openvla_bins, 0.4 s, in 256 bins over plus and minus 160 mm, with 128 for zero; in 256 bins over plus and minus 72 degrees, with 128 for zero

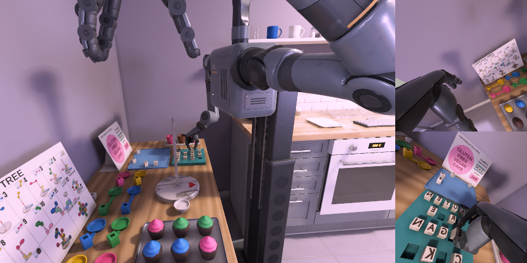R -35 99 1265, 4 95 30, -97 -3 23, 7, tips 17 29 123, 25 60 125, 6 45 63, -14 43 57. L -64 -107 260, 3 95 31, 97 -10 21, 96, tips 17 13 122, 29 -106 123, 6 -107 125, -18 -107 121. Base. Camera 549, -3 -95 -31

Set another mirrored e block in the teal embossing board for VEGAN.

129 130 129 128 128 128 0 128 128 128 128 128 128 128 128 128 128 128 128 128 128 128 128 128 128 255 128 128 128 128 128 128 128 128 128 128 128 128 128 128 128
